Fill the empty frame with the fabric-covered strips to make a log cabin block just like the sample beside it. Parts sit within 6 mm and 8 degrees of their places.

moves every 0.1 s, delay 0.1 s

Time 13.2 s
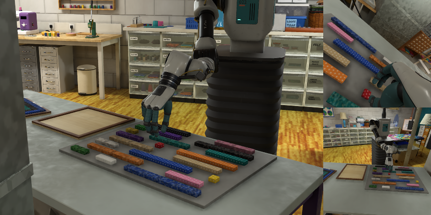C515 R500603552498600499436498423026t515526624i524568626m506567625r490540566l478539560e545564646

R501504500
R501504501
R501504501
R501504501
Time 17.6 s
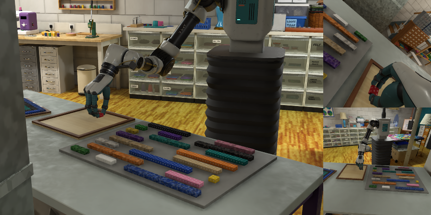C515 R442603608498600498436498423018t516530624i524562626m507563625r490541557l478542552e496569698

R470506530
R478507523
R486508515
R494505507
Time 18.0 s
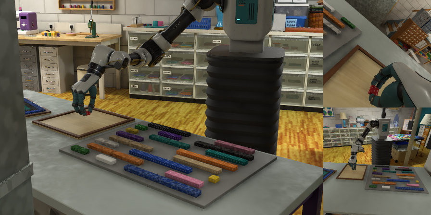C515 R430607619499600498436498423018t516530624i524562626m507563625r490541557l478542552e490563707

hold
hold
hold
hold
hold
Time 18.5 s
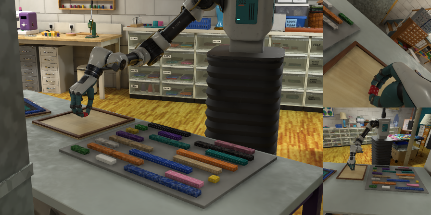C515 R429608620498600498436498423018t516530624i524562626m507563625r490541557l478542552e489563707

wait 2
R501505499
R501511499501500501500
R501510500
R501506500
hold
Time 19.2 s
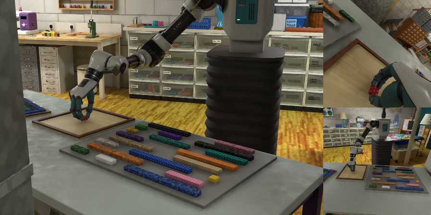C515 R429612620498600499436498423018t516530624i524562626m507563625r490541557l478542552e491565705

R501501500
hold
hold
hold
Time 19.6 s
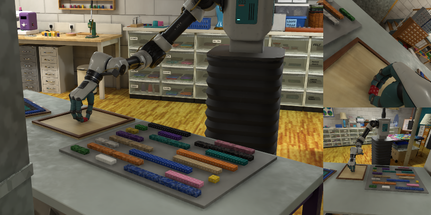C515 R428613620498600499436498423018t516530624i524562626m507563625r490541557l478542552e492565705

Rt500504499i499497499m500498499
Rt499500500i500499500m500499500
Rt500498500i500502500m500502500
Rt500496500i500505500m500505500
